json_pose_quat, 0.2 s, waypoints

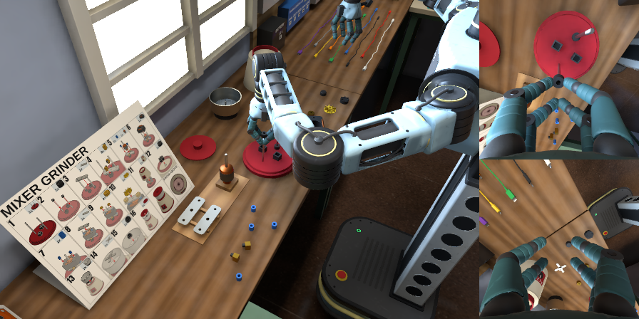R 430 -355 201, 0 0 -100, -83 56 0, 36, tips 19 -26 131, 19 26 131, -19 26 131, -19 -26 131. L 468 220 140, -1 1 -100, -93 -36 0, 12, tips 19 13 130, 19 -15 131, -19 -6 130, -19 5 130. Base. Camera 148 926 815, 35 -62 -70, -87 -49 0
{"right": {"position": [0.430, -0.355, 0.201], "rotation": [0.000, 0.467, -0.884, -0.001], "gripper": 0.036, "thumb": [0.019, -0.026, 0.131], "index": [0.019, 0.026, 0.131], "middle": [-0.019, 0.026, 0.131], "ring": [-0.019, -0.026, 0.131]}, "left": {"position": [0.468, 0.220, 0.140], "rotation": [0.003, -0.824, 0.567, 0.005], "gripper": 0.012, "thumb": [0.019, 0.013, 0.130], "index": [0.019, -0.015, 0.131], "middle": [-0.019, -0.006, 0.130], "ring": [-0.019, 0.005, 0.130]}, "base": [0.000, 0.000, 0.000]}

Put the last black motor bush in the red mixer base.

{"right": {"rotation": [0.001, 0.464, -0.886, 0.002]}, "left": {"position": [0.468, 0.220, 0.138], "rotation": [0.003, -0.828, 0.561, 0.004], "gripper": 0.000, "thumb": [0.019, 0.005, 0.128], "index": [0.019, -0.002, 0.126], "middle": [-0.019, 0.005, 0.125], "ring": [-0.019, -0.007, 0.124]}, "base": [0.000, 0.000, 0.001]}
